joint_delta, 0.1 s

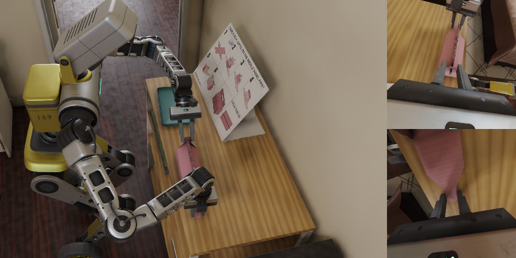R joints 45 59 -50 100 -111 94 -62, 430 -330 12, 0 0 -100, 100 8 0, 26. L joints 66 25 -72 105 -101 58 -13, 412 -83 118, 6 -71 -70, -100 -8 0, 26. Torso joints 284. Base. Camera 255 -1052 1316, 12 64 -76, 99 -10 6

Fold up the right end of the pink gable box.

R516503507513513524513498 L499501500500499499500498 B500500500
